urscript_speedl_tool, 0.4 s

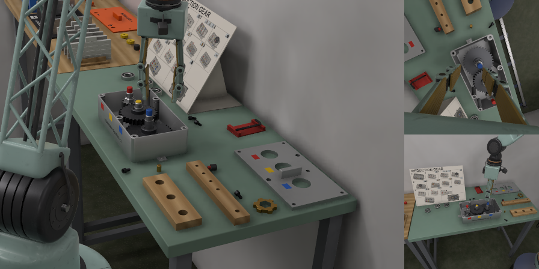R -75 708 1599, -1 100 1, -100 -1 9, 65. Base. Camera 869, 2 46 89, 100 -5 0

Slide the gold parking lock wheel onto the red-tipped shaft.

speedl(in_tool([0.151, -0.165, 0.049, 0.00, 0.00, 0.03]), a=5)
rq_move(160)
set_base([0.000, 0.000, 0.000])
